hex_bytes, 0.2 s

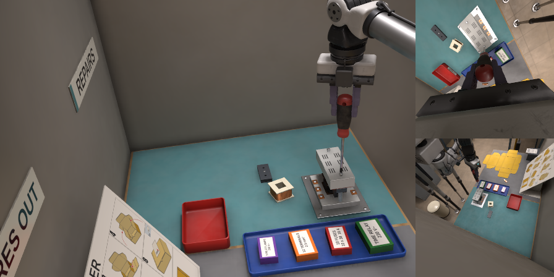R 233 505 861, 0 100 1, 94 1 -35, 31. Base. Camera 785, -7 53 84, 99 13 0

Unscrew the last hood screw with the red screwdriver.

7F17F480880B7E8D92CD7800800800
